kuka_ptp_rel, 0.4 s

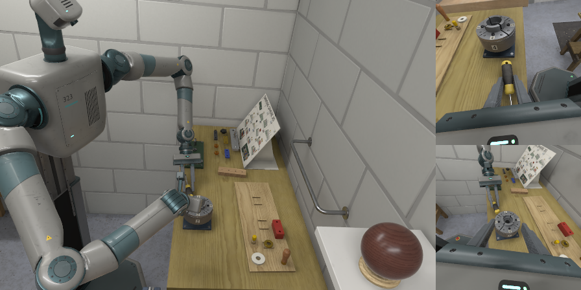R joints 53 30 -76 107 -97 47 -33, 495 93 198, -8 78 -62, 99 11 0, 75. L joints 45 75 -107 114 -30 -3 -105, 382 317 30, 36 -58 -73, -85 -53 0, 30. Torso joints 918. Camera 843 -751 1043, -25 80 -54, 93 35 8

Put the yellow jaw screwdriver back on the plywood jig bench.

L: PTP_REL {A1 -1.94, A2 -0.52, A3 1.87, A4 -0.90, A5 -0.45, A6 0.29, A7 0.14}
L: GRIP(19.9)
